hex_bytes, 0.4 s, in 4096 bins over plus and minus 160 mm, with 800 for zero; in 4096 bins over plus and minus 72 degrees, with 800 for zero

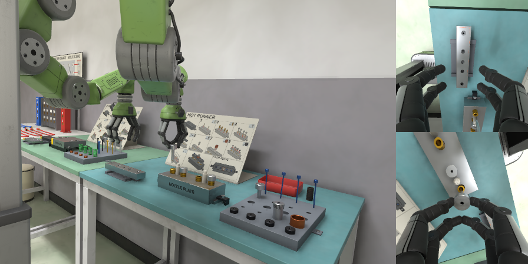R -90 167 969, 0 100 -1, -89 0 -46, 21, tips 18 -18 146, 18 19 147, -18 5 142, -18 -6 142. L -294 170 1043, 0 100 0, 63 0 78, 60, tips 18 38 147, 18 -38 147, -18 -38 147, -18 38 147. Base. Camera 299, 1 12 99, 100 -6 0

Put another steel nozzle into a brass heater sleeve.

7FF7FD8B28048017FCF268008008008008008008008008008008008007FA8007FE80080080085B800800800800800800800800800800800800800800800
